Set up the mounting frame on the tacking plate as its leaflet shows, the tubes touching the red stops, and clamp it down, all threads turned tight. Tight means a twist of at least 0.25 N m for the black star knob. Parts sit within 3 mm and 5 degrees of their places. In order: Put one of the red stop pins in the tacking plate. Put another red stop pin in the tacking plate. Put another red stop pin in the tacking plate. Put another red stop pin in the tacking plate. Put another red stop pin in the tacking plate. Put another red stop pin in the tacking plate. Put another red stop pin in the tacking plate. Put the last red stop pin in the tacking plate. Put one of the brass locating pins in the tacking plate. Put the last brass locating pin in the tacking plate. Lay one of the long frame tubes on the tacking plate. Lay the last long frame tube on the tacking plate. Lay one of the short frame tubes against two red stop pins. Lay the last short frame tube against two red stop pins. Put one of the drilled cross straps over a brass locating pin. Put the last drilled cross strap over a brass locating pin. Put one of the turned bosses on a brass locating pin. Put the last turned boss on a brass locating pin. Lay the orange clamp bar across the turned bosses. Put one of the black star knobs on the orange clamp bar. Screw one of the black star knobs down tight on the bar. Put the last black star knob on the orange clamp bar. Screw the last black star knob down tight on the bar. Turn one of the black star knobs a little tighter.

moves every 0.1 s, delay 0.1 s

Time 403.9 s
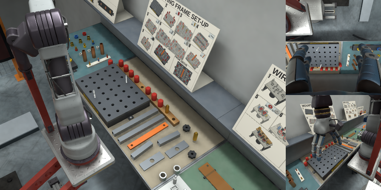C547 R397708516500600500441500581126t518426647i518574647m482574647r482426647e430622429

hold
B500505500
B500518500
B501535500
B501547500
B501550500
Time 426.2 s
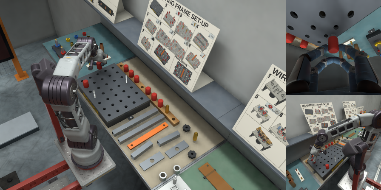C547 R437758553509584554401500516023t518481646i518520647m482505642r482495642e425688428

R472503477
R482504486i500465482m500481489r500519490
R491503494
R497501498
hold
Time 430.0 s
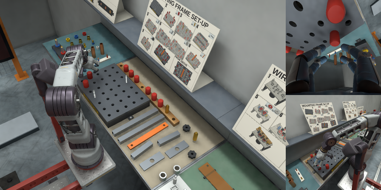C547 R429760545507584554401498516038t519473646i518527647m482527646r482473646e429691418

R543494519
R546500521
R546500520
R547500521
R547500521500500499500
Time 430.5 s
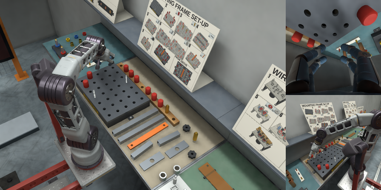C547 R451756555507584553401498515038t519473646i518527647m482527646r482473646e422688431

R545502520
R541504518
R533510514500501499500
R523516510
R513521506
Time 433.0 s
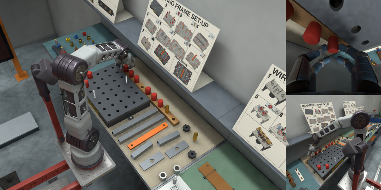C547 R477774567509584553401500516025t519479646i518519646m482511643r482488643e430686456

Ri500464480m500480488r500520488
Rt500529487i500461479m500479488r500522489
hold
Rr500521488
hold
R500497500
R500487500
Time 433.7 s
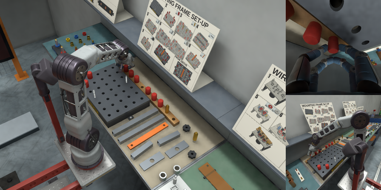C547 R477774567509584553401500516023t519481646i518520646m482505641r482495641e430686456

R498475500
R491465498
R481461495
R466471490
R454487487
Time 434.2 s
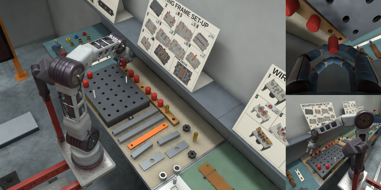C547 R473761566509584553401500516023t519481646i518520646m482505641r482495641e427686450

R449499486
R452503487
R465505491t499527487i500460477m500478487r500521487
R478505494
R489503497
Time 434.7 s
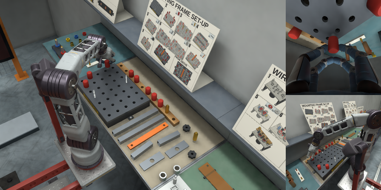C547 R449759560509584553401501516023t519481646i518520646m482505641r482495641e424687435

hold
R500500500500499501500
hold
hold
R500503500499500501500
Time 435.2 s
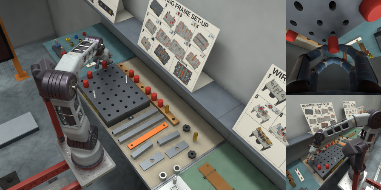C547 R447760559508584553401500515023t518481646i518520646m482505641r482495641e424687434

R501506500
R501508500500500501500
R500508499
R500510499
R500511500
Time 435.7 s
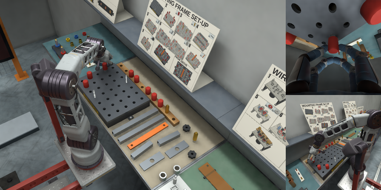C547 R447763559507585553401498515023t518481646i518520646m482505641r482495641e424687435

R500509500
R500505500
R500502500
hold
hold
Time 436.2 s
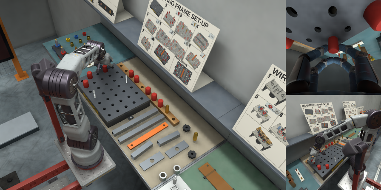C547 R447767559507585553401498515025t518480646i518521646m482506642r482494641e424687437

Rt500514495i500478491m500488494r500511494
Rt501500500i500499500m500499500r500501500
Rt500499500i500501500m500501500r500499500
R500501500
Rt500500499m500500499r500500499
Rt500499500i500500499m500500499r500499500
Rt500496500i500504500m500505501r500495501
Rt500492500i500507500m500514503r500486503
Rm500516504r500484504
Rt500497500i500503500m500514503r500486503
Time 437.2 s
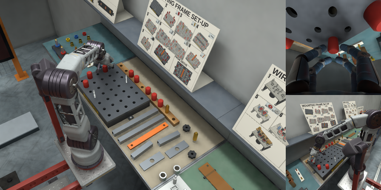C547 R447767559507585553401498515038t518473646i518527646m482515643r482485643e424687437

Rt500501500m500508502r500491502
Ri500499500m500505501
R501494500
R501483499
R506474493
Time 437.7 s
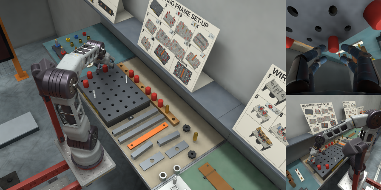C547 R447765559507585553401498515040t518472646i518528646m482527646r482473646e424687436

R515469484
R525474475
R532487467
R537497463
R540502463
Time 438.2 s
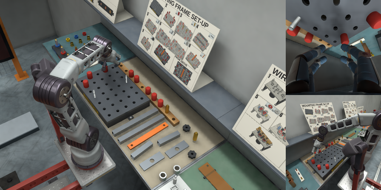C547 R459754547507584553401498515039t518472646i518528646m482527646r482473646e419688428

R543504467
R545504470499501499500
R547505473
R549506477
R551507480500500499500
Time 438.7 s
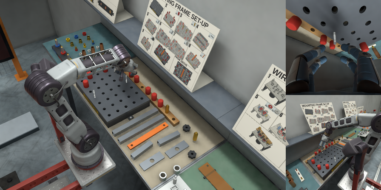C547 R483756531507584553401499516039t518472646i518528646m482527646r482473646e409689432

R551507481
R546509483
R538512487499501499500
R526515491
R514520495
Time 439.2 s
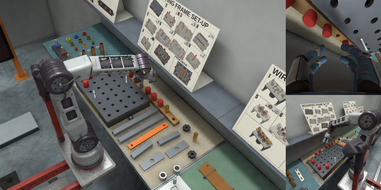C547 R506761523508584553401499516039t518472646i518528646m482527646r482473646e419686445

R506518498
R502509499
hold
hold
hold
R500506500
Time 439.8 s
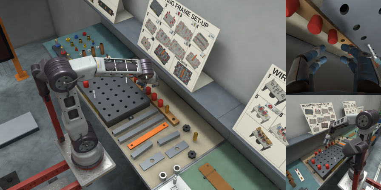C547 R509766522509585553401500516039t518472646i518528646m482527646r482473646e423686448

R500512499
R501515499
R501514500
R500511500
R500507500
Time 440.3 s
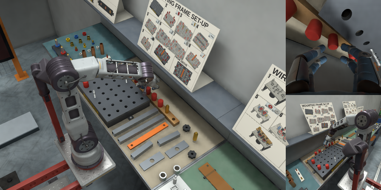C547 R509772521508585553401500516039t518472646i518528646m482527646r482473646e424686449

hold
hold
Ri500499500m500499500r500501500
Rt500504500i500495500m500496500r500504500
Rt500508500i500492500m500492500r500507500
Rt500510500i500489500m500490500r500510500
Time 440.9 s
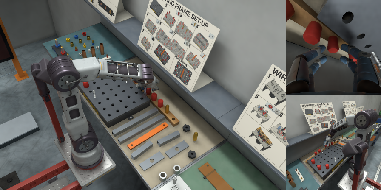C547 R509774521509585553401500516037t518473646i518526646m482526646r482474646e425686449

Rt500503500i500499500m500499500r500501500
Rt500507498i500489496m500491497r500510497
Rt500517493i500474488m500478490r500523490
Rt500526487i500462479m500466481r500534481
Rm500474485r500526485
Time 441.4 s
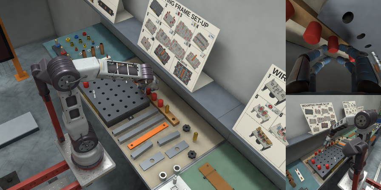C547 R509774521509585553401500516025t518479646i518520646m482511643r482489643e425686449

R500500500t500529487i500461479m500478488r500522488
Rt500528487
hold
hold
R500488500
R499476499
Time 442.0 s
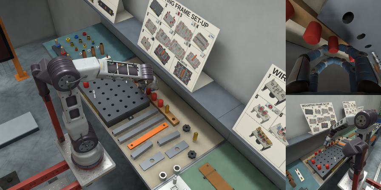C547 R509773521508585553401500516023t518481646i518520646m482505641r482495641e425686449

R494464494
R487460487500501500500
R475469476500505500500
R465484467500508500500
R460495463500508500500
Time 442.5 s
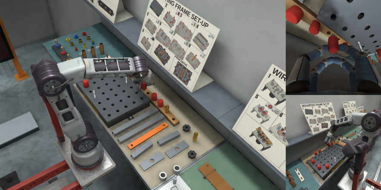C547 R502757514511584552402500521023t518481646i518520646m482505641r482495641e413687443

R459501462500508500500
R459503461499508501500
R459503461499507501500
R461503463499507500500
R465503466500507500500
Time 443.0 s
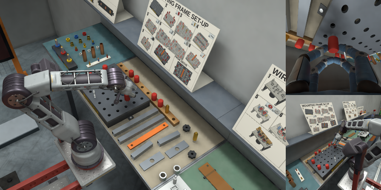C547 R481758493519584551406500534023t518481646i518520646m482505641r482495641e381697436

R474504474500505501500
R483505484499503501500
R492503492
R497501497
hold
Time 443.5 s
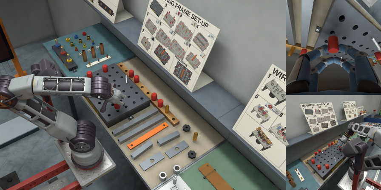C547 R471760483522584549409500541023t518481646i518520646m482505641r482495641e362708445

hold
hold
hold
R501499499
hold
hold
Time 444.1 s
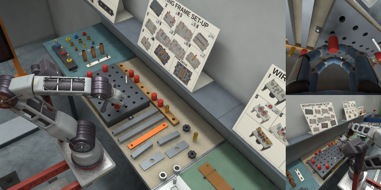C547 R471760483522585549409500541023t518481646i518520646m482505641r482495641e363708445

hold
R500502499
R500504498501500501500
R500506499
R500508500
R500510500
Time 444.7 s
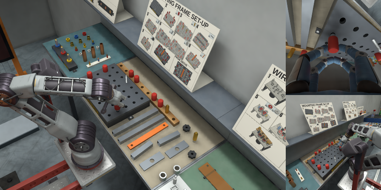C547 R471761482521584550409499541023t518481646i518520646m482505641r482495641e363707447

R500511499
R500509499
R500506500
hold
hold
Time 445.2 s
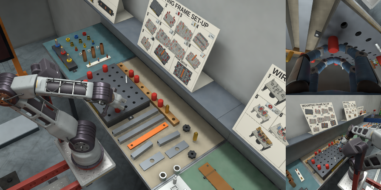C547 R471766482521584550409499541023t518481646i518520646m482505641r482495641e364707448

hold
Rt500514495i500478492m500488494r500512494
Rt500501500i500499500m500499500r500501500
Rt500499500i500501500m500501500r500499500
R500501500
Rt500500499m500500499r500500499
Rt500500499i500500499m500500499r500500499
Rt500496500i500504500m500505501r500495501
Rt500492500i500508500m500514503r500486503
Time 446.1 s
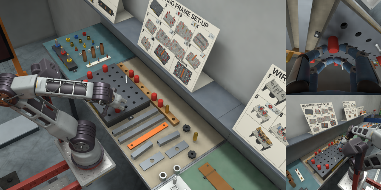C547 R471767482521584550409499541028t518478646i518522646m482508641r482493642e363707447

Ri500507500m500516504r500483504
Rt500497500i500503500m500513503r500486503
Rt500501501i500499500m500508502r500491502
hold
R501495502m500503501r500497501
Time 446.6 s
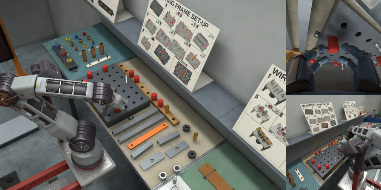C547 R471767482521584550409499541041t518471646i518529646m482524646r482476646e363707447

R502486506500501500500
R506484513500502500500
R510488523500503500500
R514493531500504500500
R515494537500505499500
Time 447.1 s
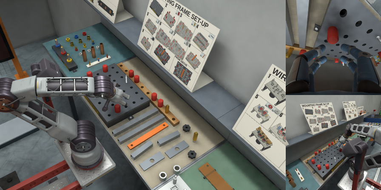C547 R474761488522585549410499543039t518472647i518527646m482527646r482473647e367705436

R517493542500505499500
R518493547500506499500
R520493550500506499500
R521492552501506499500
R521492553501507500500
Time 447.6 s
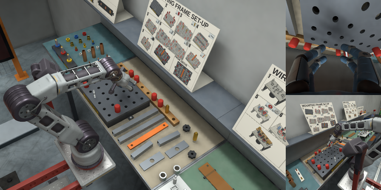C547 R482758511527585545414500552039t518472647i518527646m482527646r482473647e394695421

R521493552501507500500
R520496550501506499500
R517503543501505499500
R513514533501504499500
R508522520501503500500
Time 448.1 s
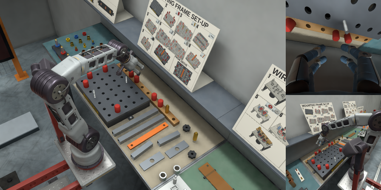C547 R492756538532585542421500561039t518472647i518527646m482527646r482473647e417687435

R504526510
R502522503
hold
hold
R500500500
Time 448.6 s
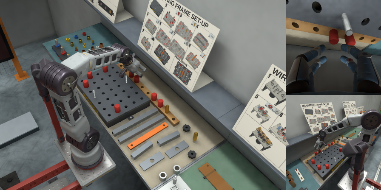C547 R495766543534584542423499563039t518472647i518527646m482527646r482473647e422686442

hold
R499503501
R499508501
R499513501499500500500
R500515501
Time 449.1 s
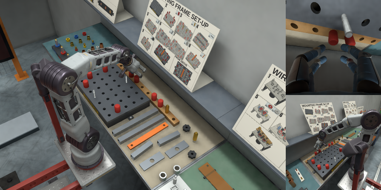C547 R494768544534584542423499563039t518472647i518527646m482527646r482473647e422686443

R500513500
R500509500
R500505500
hold
hold
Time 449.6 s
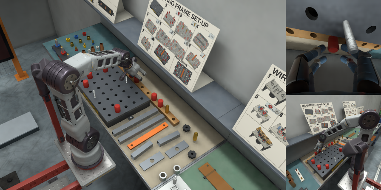C547 R494773544534585541423500563039t518472647i518527646m482527646r482473647e424686445

Rt500502500i500499500m500498500r500502500
Rt500506500i500496500m500495500r500505500
Rt500509500i500492500m500492500r500509500
Rt500510500i500490500m500490500r500511500
Rt500506500i500491500m500495500r500505500
Rt500500499i500501500m500495500r500505500
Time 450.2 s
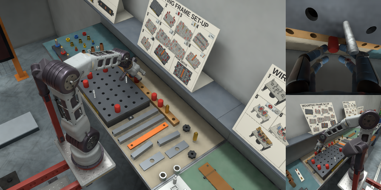C547 R494774544534585541423500563026t518479647i518522647m482520647r482481647e424686445

Rt501508497i500491497m500493497r500507497
R500501500t501519492i500477490m500479491r500521490
Rt500528487i500464482m500469483r500531482
Rt500530485i500461478m500472482r500528482
Rt500528486i500461479m500477486r500523486
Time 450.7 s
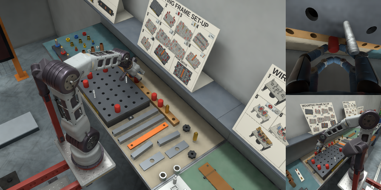C547 R495774544534585541423500563023t519481647i518521646m482506642r482495641e424686445

Rt500527487i500463481m500478487r500522487
Rt500526488m500479488r500521488
Ri500464482m500480489
Ri500465483r500520489
R499498500t500525488m500481489r500519489
R499488500t500524489i500466483
R500475500
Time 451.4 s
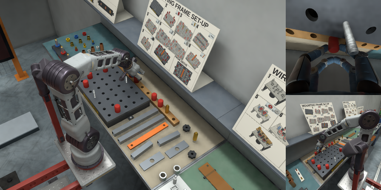C547 R494773544533585541423500563023t518482646i518521646m482506642r482495642e424686445

R500460500i500467484m500482490r500518490
R500450499
R496448493500501500500
R490455485500503500500
R482472474499509501500
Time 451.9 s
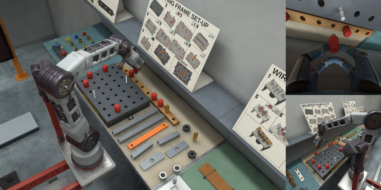C547 R493751542534585541423500564023t518482646i518521646m482506642r482495642e420687439

R475490464498516502500
R470502457499519501500
R469507454499518501500
R468509453499518501500
R468509454499518501500
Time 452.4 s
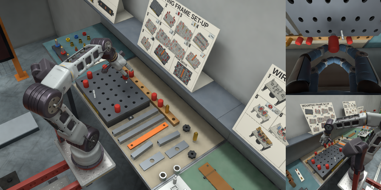C547 R479748520542586529444499583023t518482646i518521646m482506642r482495642e411691419

R468509454499518500500
R468510454499518500500
R468510453500518499500
R469509455500518499500
R473509461500516499500
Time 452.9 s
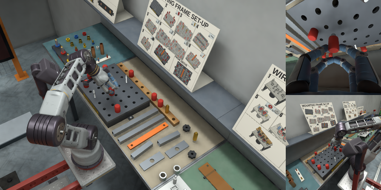C547 R463753495551585514474499597023t518482646i518521646m482506642r482495642e418702394

R479510469500513499500
R487512481500508500500
R493514491
R496510496
hold
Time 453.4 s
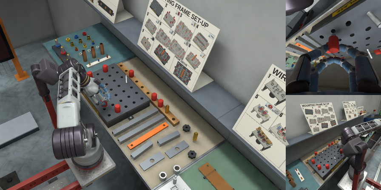C547 R455759483553584507489499599023t518482646i518521646m482506642r482495642e438708385

hold
hold
hold
R499500501
R499500502500500501500
R499502501
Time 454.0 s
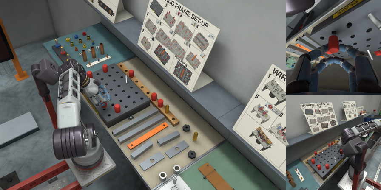C547 R455760483553585506489499599023t518482646i518521646m482506642r482495642e439708386

R499505500
R499507500
R500508500
R500509500t500523490i501467484
R500511500i501467484
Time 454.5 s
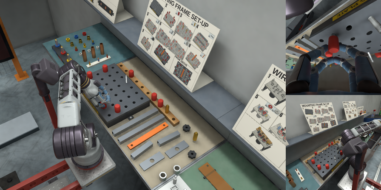C547 R455763483552585506489499599023t518482646i518521646m482506642r482495642e439708386

R500509500i501467484
R500506500i501466484
Ri501467484
Ri501467484
Ri501467484r500517490
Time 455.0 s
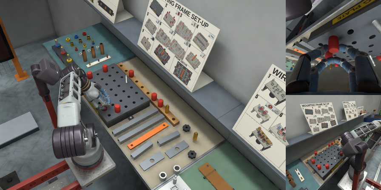C547 R455767483552585506489499599023t518482647i518521646m482506642r482495642e438708386

Ri501467484
R500500500t500518493i501474489m500487493r500513493
Rt500506498i500491497m500495498r500505498
Rt500499500i500500501m500500501r500500501
Ri500501500m500501500r500499500
hold
Rt500499500i500500499m500500499r500499499
Rt500497500i500502500m500502500r500498500
Rt500493500i500506500m500510502r500490502
Rt500493500i500508500m500516503r500484503
Rt500496500i500506500m500515503r500484503
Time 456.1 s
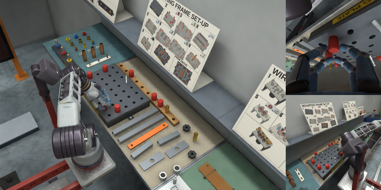C547 R455767483552585506489499599033t518476647i518525647m482510643r482491643e438708386

Ri500502500m500511502r500488503
Ri500499500
R500499500i500497500
R501490500
R504481501m500501500r500499500
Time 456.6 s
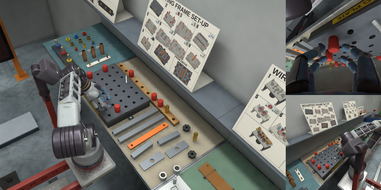C547 R455766483552585506489499599041t518472647i518529647m482526646r482474647e438708386

R514477505
R525480510
R533489512
R536498513
R539502514
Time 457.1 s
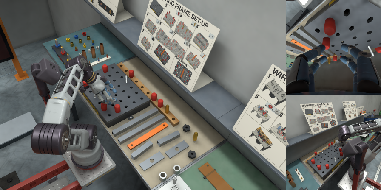C547 R464757487552585506490499599040t518472647i518528647m482527646r482473647e419705389

R544504515500500499500
R548505516
R549505517
R549505518
R549505518
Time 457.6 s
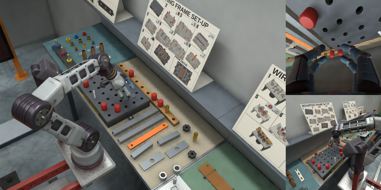C547 R487759495552585506490500599040t518472647i518528647m482527646r482473647e403695413

R549505518
R548505518
R544505516
R535506512
R524508509
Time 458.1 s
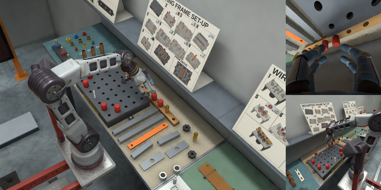C547 R513762505552585506490500599040t518472647i518528647m482527646r482473647e413688436

R513511506
R506511503500500499500
R502507501
hold
hold
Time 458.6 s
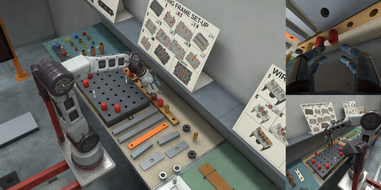C547 R520766507553585506490500599040t518472647i518528647m482527646r482473647e419686443

R500509500
R500517500
R500519500
R500514500
R499509500
